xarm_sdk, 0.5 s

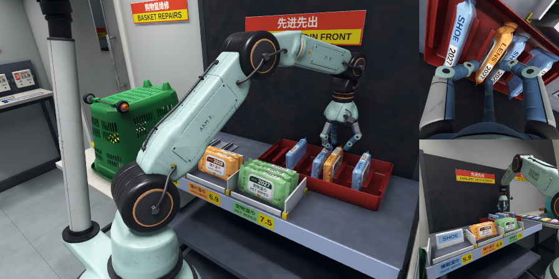R 560 -198 133, 0 0 -100, -3 100 0, 42, tips 0 -29 147, 24 15 146, -25 14 146. Base. Camera -287 -429 556, 66 62 -43, 65 -75 -8
arm.set_servo_cartesian([559.8, -197.6, 132.6, 179.9, 0.1, -178.0])
arm.set_gripper_position(249)
arm.move_thumb(0.0, -29.2, 146.8)
arm.move_index(24.4, 14.6, 146.4)
arm.move_middle(-25.2, 14.2, 146.3)
base.move(0.0, 0.0, 0.0)

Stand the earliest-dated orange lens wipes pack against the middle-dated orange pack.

arm.set_servo_cartesian([559.8, -196.7, 129.2, 180.2, 0.0, -177.9])
arm.set_gripper_position(253)
arm.move_thumb(0.0, -29.4, 146.9)
arm.move_index(25.2, 14.7, 146.6)
arm.move_middle(-25.7, 14.8, 146.5)
base.move(-0.2, 0.1, 0.0)
